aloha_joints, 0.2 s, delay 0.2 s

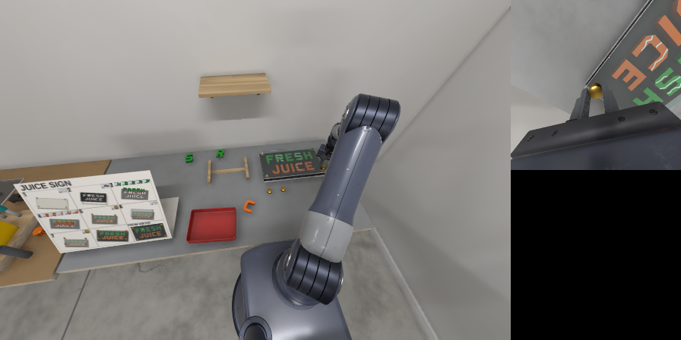R joints 32 55 71 0 53 5, 512 -284 67, 0 0 -100, 60 80 0, 24. Torso joints 590. Base. Head -8 52. Camera 16 142 749, 61 -8 -79, -14 -99 0
[0.560, 0.967, 1.247, -0.002, 0.928, 0.087, 0.22, 0.590, 0.000, 0.000, 0.000, -0.139, 0.909]

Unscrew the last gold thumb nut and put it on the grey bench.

[0.573, 0.968, 1.231, -0.003, 0.944, 0.141, 0.13, 0.590, 0.000, 0.000, 0.000, -0.138, 0.909]
